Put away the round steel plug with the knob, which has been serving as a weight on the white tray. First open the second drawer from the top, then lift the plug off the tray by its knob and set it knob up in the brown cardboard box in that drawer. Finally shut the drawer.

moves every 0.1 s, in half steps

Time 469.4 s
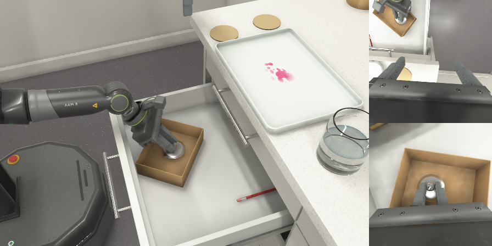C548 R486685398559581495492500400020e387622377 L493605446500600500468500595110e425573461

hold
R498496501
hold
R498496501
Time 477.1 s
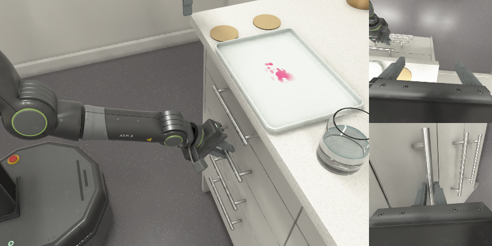C548 R524684391567571522433571478023e422613364 L493605446500600500468500595110e425573461

R504498503
hold
R493494499
R482484496
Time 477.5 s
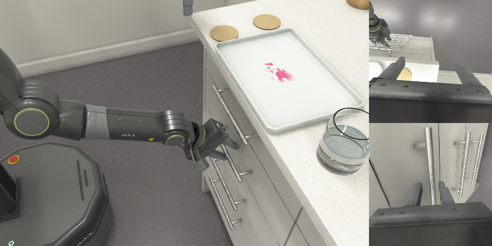C548 R524683391567571522433570478036e423613364 L493605446500600500468500595110e425574461

R470472491500500500540 L496498502
R453460485500500500540
R438454482500500500540
R423460476500500500540 L496498500
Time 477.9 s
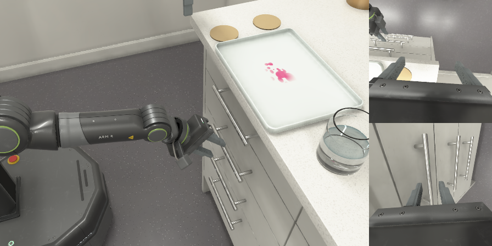C548 R513675387567571522432570478040e410618358 L493605446500600500468500595110e425573461

R419470474501500497540
R436480478501500497533
R458488486500500500500
R481494494
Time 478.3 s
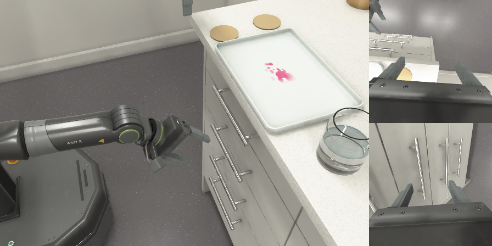C548 R501671383567571522433571478080e395620352 L493605446500600500468500595110e425573461

hold
hold
R496498502
hold
